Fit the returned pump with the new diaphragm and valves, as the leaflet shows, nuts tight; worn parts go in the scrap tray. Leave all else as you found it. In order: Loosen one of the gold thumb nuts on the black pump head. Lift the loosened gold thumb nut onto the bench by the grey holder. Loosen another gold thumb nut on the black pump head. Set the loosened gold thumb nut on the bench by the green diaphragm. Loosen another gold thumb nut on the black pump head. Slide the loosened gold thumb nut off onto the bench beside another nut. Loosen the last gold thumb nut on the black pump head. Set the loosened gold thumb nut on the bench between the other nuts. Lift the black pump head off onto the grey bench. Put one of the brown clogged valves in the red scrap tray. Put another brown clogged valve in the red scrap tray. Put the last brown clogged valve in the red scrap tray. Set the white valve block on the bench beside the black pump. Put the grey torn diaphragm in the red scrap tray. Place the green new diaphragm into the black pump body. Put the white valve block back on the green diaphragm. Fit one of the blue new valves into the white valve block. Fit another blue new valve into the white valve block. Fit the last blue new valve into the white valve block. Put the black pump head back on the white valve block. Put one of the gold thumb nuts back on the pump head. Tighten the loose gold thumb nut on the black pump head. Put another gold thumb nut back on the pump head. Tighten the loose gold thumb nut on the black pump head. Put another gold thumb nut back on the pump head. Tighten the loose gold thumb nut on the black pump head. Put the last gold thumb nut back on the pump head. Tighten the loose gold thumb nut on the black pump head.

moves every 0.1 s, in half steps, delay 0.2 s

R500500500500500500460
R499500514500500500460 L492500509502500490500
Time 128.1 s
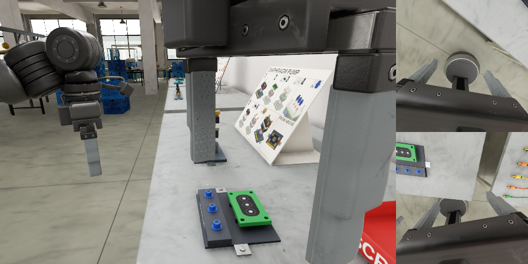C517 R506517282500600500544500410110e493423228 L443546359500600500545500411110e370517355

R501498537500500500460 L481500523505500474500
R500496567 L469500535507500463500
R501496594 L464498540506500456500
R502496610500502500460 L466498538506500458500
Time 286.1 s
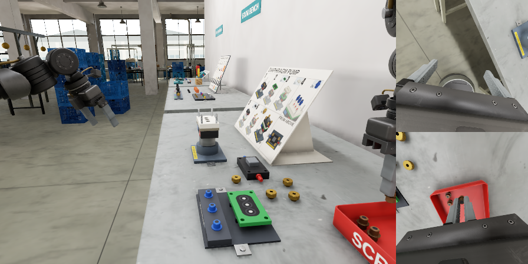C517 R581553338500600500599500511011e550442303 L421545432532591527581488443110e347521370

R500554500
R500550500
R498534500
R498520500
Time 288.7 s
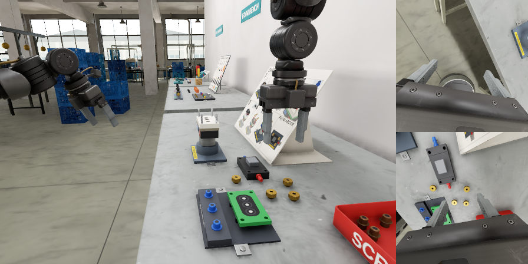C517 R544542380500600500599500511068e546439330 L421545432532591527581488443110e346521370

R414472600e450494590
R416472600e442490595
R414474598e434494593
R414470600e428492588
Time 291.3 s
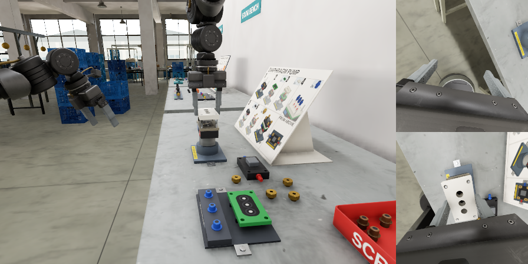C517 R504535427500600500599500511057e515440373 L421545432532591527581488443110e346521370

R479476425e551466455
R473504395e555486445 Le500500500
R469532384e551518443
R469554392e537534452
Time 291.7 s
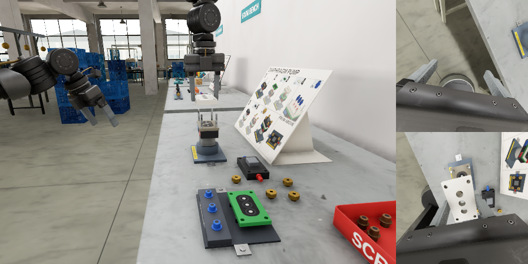C517 R501525419501600501599499511057e522431368 L421545433532591527581488443110e347521370

R472584411
R478600431
R483610448e501588472
R488612457
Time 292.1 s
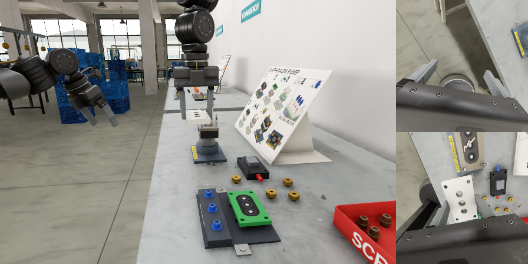C517 R495535398500600500599500511057e531438358 L421545432532591527581488443110e347521370

R493600472
R497584485
R497568493
R498554498
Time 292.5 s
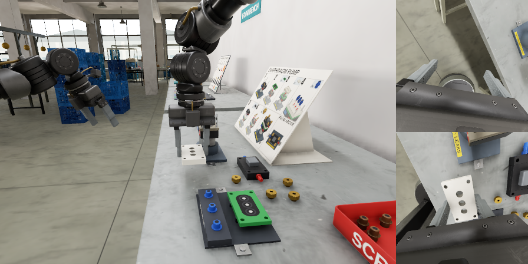C517 R493557389500600500599500511057e529455353 L421545432532591527581488443110e347521370

R500534502
R500516502500500500511
hold
hold
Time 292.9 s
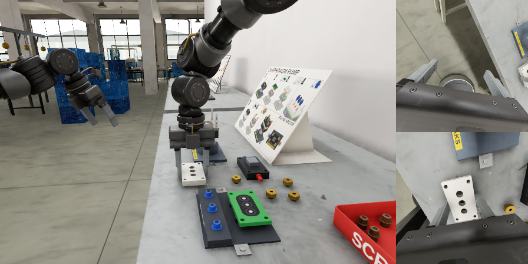C517 R493569388500600500599500511057e526463353 L421545432532591527581488443110e347521370

hold
hold
hold
R502474502
R505448505502502500497
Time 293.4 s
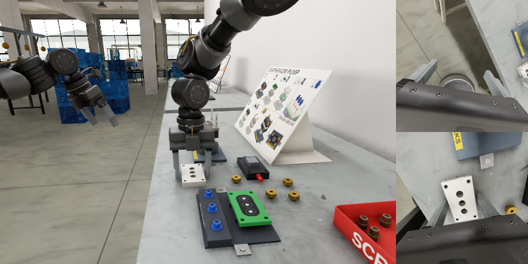C517 R493570388500600500599500511068e526463353 L421545432532591527581488443110e347521370

R520428522e519446508
R537422540
R548414558
R549414566
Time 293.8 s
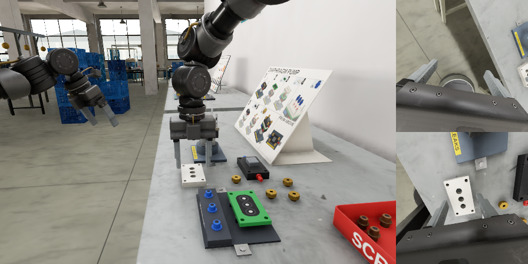C517 R494561390500600501599500511065e529457353 L421545432532591527581488443110e347521370

R542420579
R532430589
R514454600
R497478603e430482579
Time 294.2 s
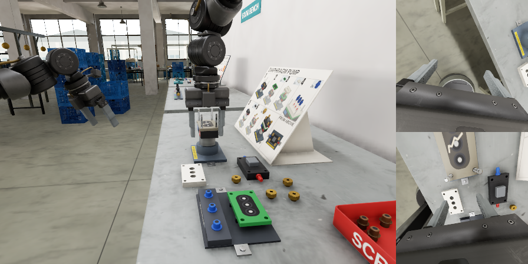C517 R504544403500600501599500510065e530445357 L421545432532591527581488443110e346521370

R488498587
R488506563
R494510529
R500504508
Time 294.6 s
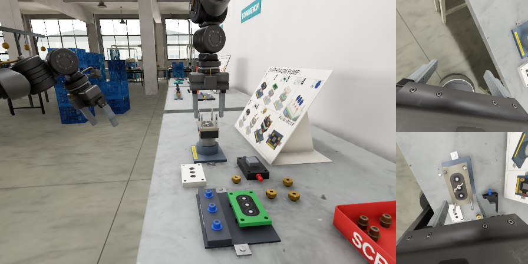C517 R504538423500600500599500510065e518440371 L421545432532591527581488443110e346521370

hold
hold
hold
R498520502
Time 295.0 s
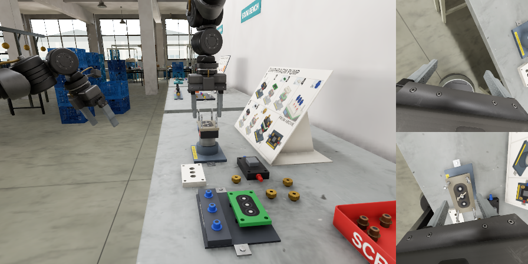C517 R504539427500600500599500510065e514442374 L421545432532591527581488443110e346521370

R500536500
R500540498
R500526500
hold
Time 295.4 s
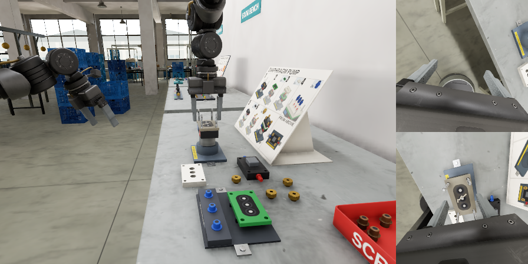C517 R504543427500600500599500510065e512444374 L420545432532591527581488443110e346521370

R500504500
R500500500
R500500500500500500460
R500500500500500500460
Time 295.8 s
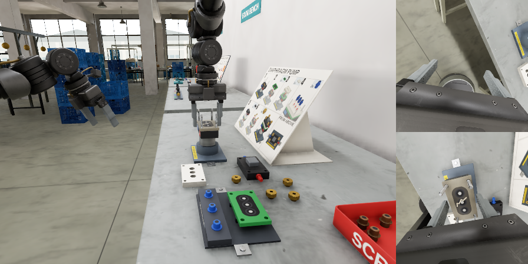C517 R504546427500600500599500511065e511446374 L421545432532591527581488443110e346521370

R500500500500500500460
R500500500500500500460
R500500500500500500490
R500500500500500500490
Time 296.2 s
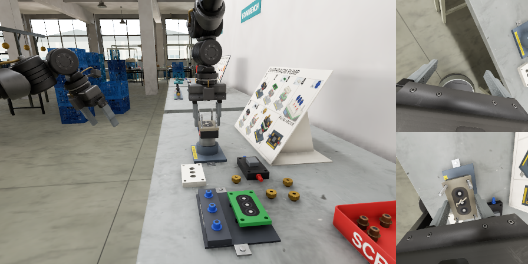C517 R504546427500600500599500511057e511447374 L421545432532591527581488443110e346521370

R500500498500500500490
hold
R500500500
hold
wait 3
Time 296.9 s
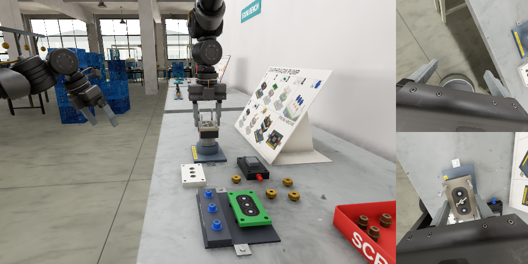C517 R504546427500600500599500511057e511447374 L421545432532591527581488443110e346521370

R500474500
R500446500
R500426500
R501424496
R508426487
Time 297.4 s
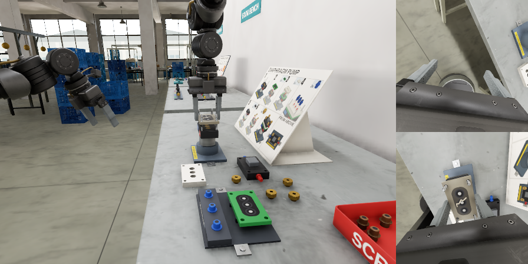C517 R504539427500600501599500511057e513443374 L421545432532591527581488443110e346521370

R520440469
R544466439e561466448
R565492413
R576512396
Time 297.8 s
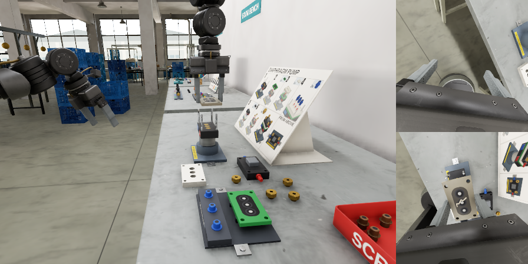C517 R506526423500600501599500511057e520434370 L420545433532591527581488443110e347521370

R577522392
R577526392
R574530396
R574532398e546506405
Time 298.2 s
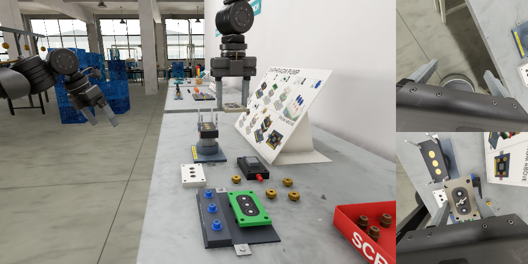C517 R522528403500600501599500511057e535433352 L421545432532591527581488443110e346520370

R574534396
R575534394
R577534394
R576534396
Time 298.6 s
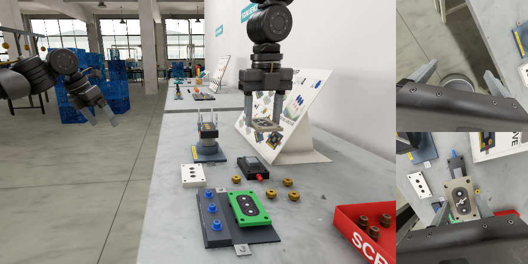C517 R537535382500600500599500511057e546435332 L421545432532591527581488443110e347521370

R577536394e515508411
R574534396e510504423
R574534396
R574534396
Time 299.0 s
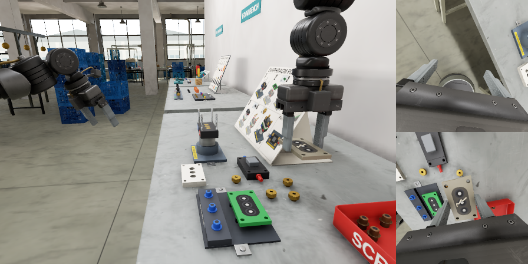C517 R553542360500600500599500511057e550437313 L421545432532591527581488443110e347521370

R574534396
R574534396
R574534398
R569530405
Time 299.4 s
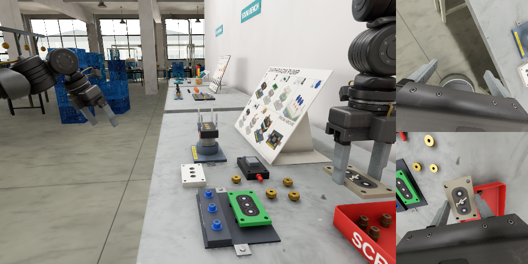C517 R569550339499600500599501511057e551439298 L421545432532591527581488443110e347521370

R560526418e497510481
R541518443
R524508470
R509502485
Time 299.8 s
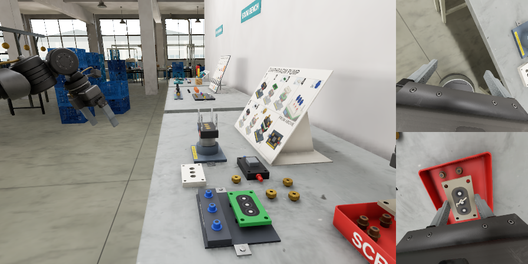C517 R582556321499600500599501511057e550442291 L421545432532591527581488443110e347521370

R503500496
hold
hold
R500528498
R499554494
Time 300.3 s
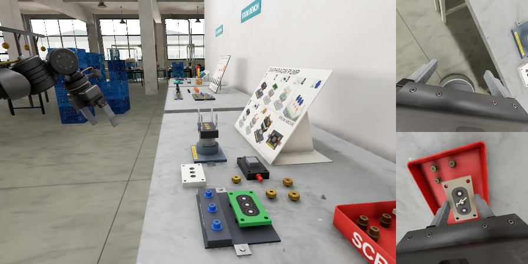C517 R584557318500600500599500511057e550443290 L421545432532591527581488443110e347521370

R500562492
R501550494
R501532496
R498514498500500498510
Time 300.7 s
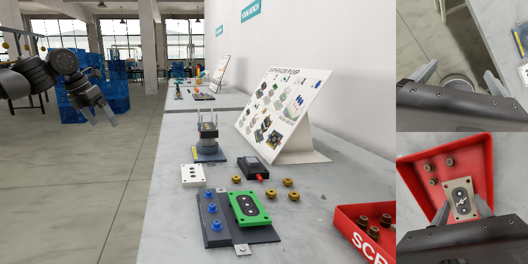C517 R584565317499600500599500511057e549449293 L421545432532591527581488443110e347521370

R498502500500500498509
hold
hold
hold
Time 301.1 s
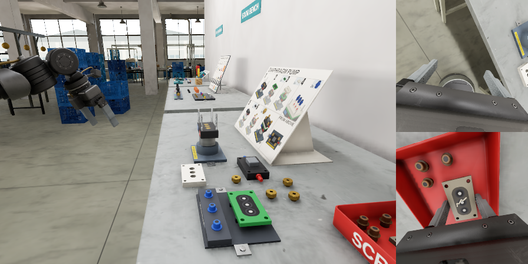C517 R584569317500600500599500511067e548452295 L421545432532591527581488443110e347521370

hold
R495474503
R484450509
R455446524
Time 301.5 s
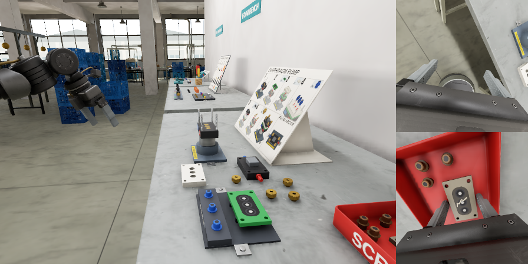C517 R584569317500600500599500511066e548452295 L421545432532591527581488443110e347521370

R422458538e507460475
R399466552
R389470559498498502500
R387480560
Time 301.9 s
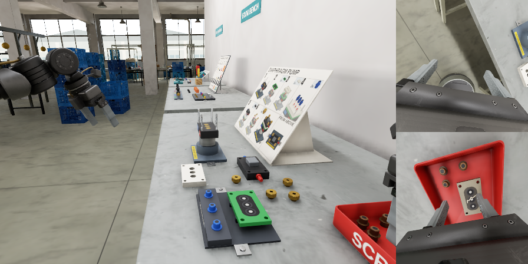C517 R576560321501600501599499511066e550444288 L421545432532591528581488443110e347521370

R385488560
R383496559e502508541
R385504560e501514557
R385512560e499522569
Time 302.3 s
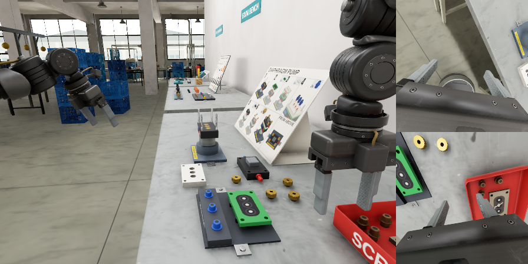C517 R553556333501600499599499511066e550442290 L421545432532591527581488443110e346521370

R390518557e494532574
R410516544e492530566
R437512533
R466506516
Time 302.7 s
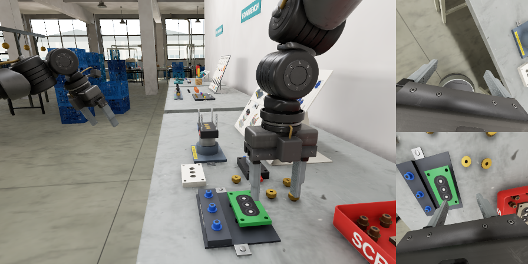C517 R530557344500600499599500511066e550447303 L421545432532591527581488443110e346521370

R489502506
hold
R500500500
hold
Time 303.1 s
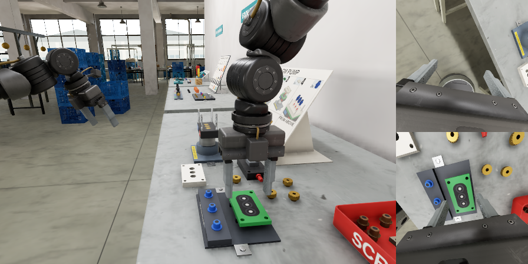C517 R521559349500600499599500511066e548450310 L421545432532591527581488443110e347521370

R500512500
R500530498
R500540498
R498534500
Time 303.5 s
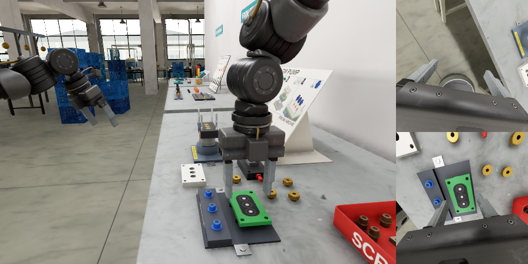C517 R521560349500600499599500511066e548450310 L421545432532591527581488443110e347521370

R500520502
R500508500
hold
hold
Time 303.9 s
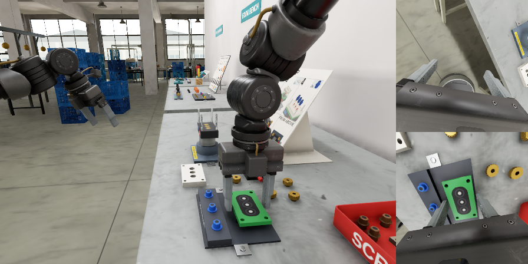C517 R521567349500600499599500511066e547455311 L421545432532591527581488443110e347521370

R498500500502502500460
R500500500502502500460
R500500500500500500460
hold
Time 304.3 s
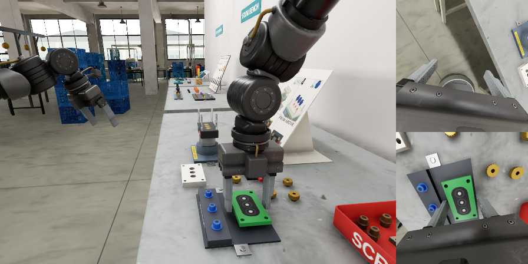C517 R521567349500600500599500511066e547455311 L421545432532591527581488443110e347521370

hold
hold
R500500500500500500460
R500500500500500500490
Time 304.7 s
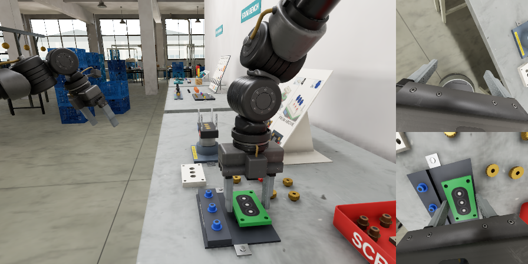C517 R521567349500600500599500511058e547455311 L421545432532591527581488443110e347521370

R500500500500500500490
R500500500500500500490
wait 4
R499472506
R495442515
R489424547e508454534
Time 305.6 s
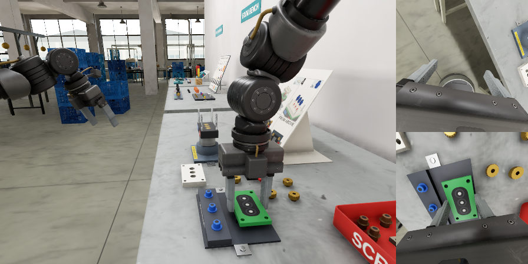C517 R521567349500600500599500511057e547455311 L421545432532591527581488443110e347521370

R484422576
R479420600
R477420610
R475424613
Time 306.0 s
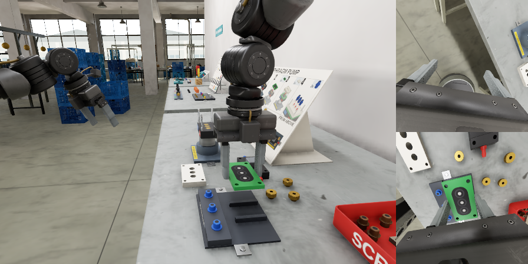C517 R519551359500600500599500511057e548447317 L421545432532591528581488443110e347521370

R474430615
R474442617e463464601
R475454623e451468607
R474468629
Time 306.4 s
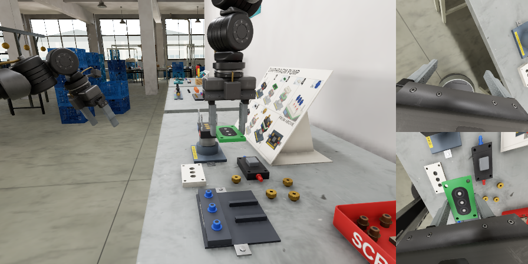C517 R514537382500600500599500511057e544439335 L421545432532591527581488443110e346521370

R471480631
R471492631
R474498625
R480506598
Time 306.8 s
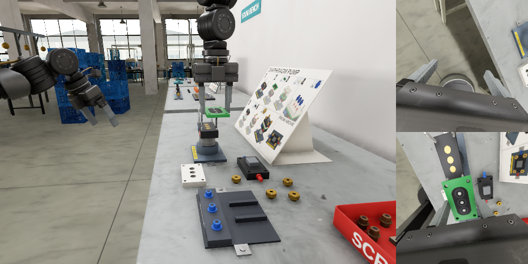C517 R508531409500600499599501511057e532435357 L421545432532591527581488443110e346521370

R486514566
R494512531
R500506510
hold
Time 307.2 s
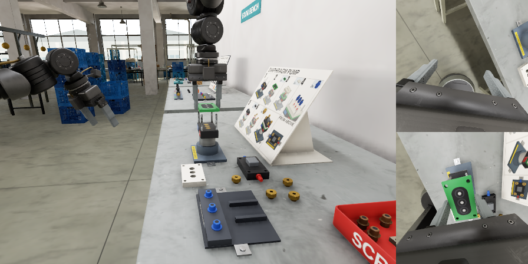C517 R503532427500600499599500511057e516437372 L420545433532591527581488443110e346521370

hold
hold
R500506500
R500512498
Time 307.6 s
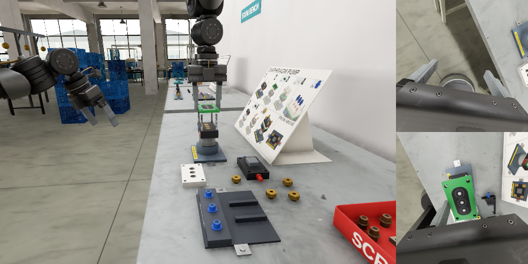C517 R504533427500600500599500511057e515438373 L421545432532591527581488443110e346521370

R500514498
R500512500
hold
hold
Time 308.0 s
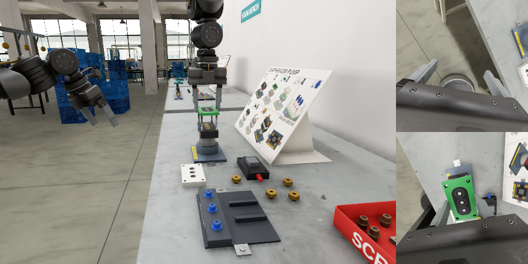C517 R504535427500600500599500511057e515439373 L421545432532591527581488443110e346521370

hold
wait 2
R500500498
R500500498
hold
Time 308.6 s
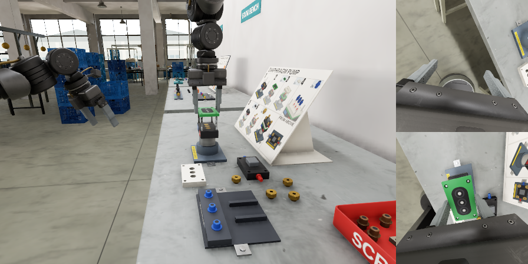C517 R504535427500600500599500511057e514440374 L421545432532591527581488443110e346521370

hold
R500524498
R500546498
R500554500
R502542500
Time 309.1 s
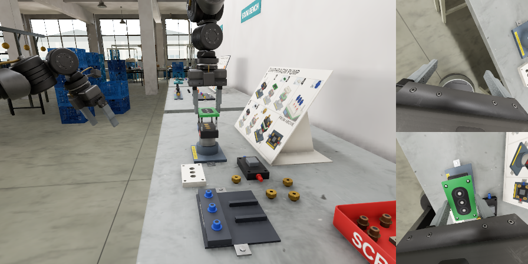C517 R504537427500600500599500511057e514441373 L421545432532591527581488443110e346521370

R500526500
R500512500500500498510
R500504500500500500509
hold
